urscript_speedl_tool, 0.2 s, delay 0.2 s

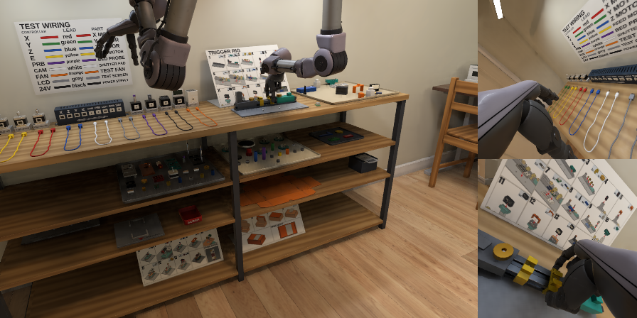R 140 344 1529, 1 100 1, -19 -1 98, 23, tips 14 19 124, 23 71 125, 5 45 63, -12 43 56, -28 40 51. L -419 95 1148, -25 97 -4, 97 25 -6, 96, tips 15 12 123, 26 -105 124, 5 -106 125, -16 -106 122, -40 -102 103. Base. Camera 1236, -2 39 92, 100 5 0

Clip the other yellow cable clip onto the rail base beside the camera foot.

speedl(in_tool([0.000, 0.000, -0.059, 0.00, 0.00, 0.00]), a=5) # right
rq_move(171) # right
set_thumb([-0.002, -0.024, 0.000]) # right
set_index([0.003, 0.029, 0.001]) # right
set_middle([0.000, -0.003, 0.015]) # right
set_ring([0.000, -0.005, 0.012]) # right
set_little([-0.001, -0.003, 0.010]) # right
speedl(in_tool([0.000, 0.000, 0.000, 0.00, 0.00, 0.00]), a=5) # left
rq_move(0) # left
set_thumb([0.000, 0.000, 0.000]) # left
set_index([0.000, 0.000, 0.000]) # left
set_middle([0.000, 0.000, 0.000]) # left
set_ring([0.000, 0.000, 0.000]) # left
set_little([0.000, 0.000, 0.000]) # left
set_base([0.000, 0.000, 0.00])
